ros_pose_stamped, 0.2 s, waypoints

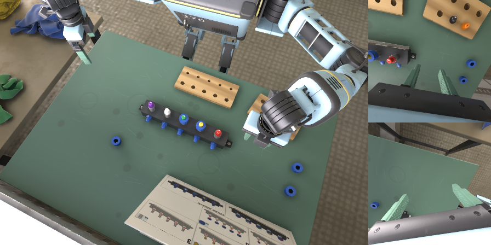R 421 -334 991, 0 0 -100, -93 -37 0, 110. L 562 287 967, 0 0 -100, 15 99 0, 46. Base. Camera 819 156 1628, -34 -13 -93, -32 95 -1
right_pose: {position: {x: 0.4206, y: -0.3345, z: 0.9914}, orientation: {x: -0.826, y: 0.563, z: 0.000, w: 0.002}}
right_gripper: {position: 0.1100}
left_pose: {position: {x: 0.5616, y: 0.2875, z: 0.9672}, orientation: {x: -0.075, y: -0.997, z: -0.001, w: 0.001}}
left_gripper: {position: 0.0463}
base: {forward: 0.0000, left: 0.0000, turn_left: 0.000}

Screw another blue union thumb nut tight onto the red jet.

right_pose: {position: {x: 0.4205, y: -0.3347, z: 0.9915}, orientation: {x: -0.826, y: 0.563, z: 0.000, w: 0.001}}
left_pose: {position: {x: 0.5641, y: 0.3321, z: 0.9622}, orientation: {x: 0.004, y: -1.000, z: -0.001, w: 0.001}}
